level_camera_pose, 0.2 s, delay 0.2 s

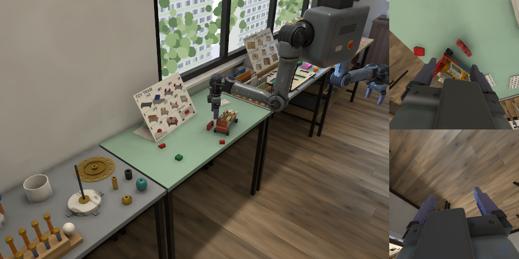R 1216 1003 1924, 0 100 0, 34 0 -94, 94. L 123 955 1649, 1 100 0, -8 0 100, 84. Base. Camera 1080, 0 54 84, 100 0 0
R804751731500600500534500406094 L531739662501600500492500600084 B500500500

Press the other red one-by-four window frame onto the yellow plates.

L526748668500600500548500588084
